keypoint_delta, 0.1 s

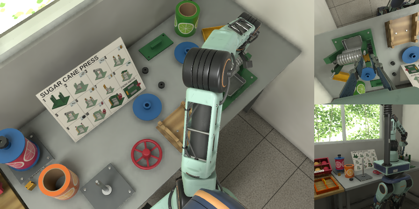R 255 1001 605, -6 100 7, -73 0 -68, 28. Base. Camera 1982, 0 91 41, 100 1 0

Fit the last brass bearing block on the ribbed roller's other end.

R475476485498500503503500498 B500500500
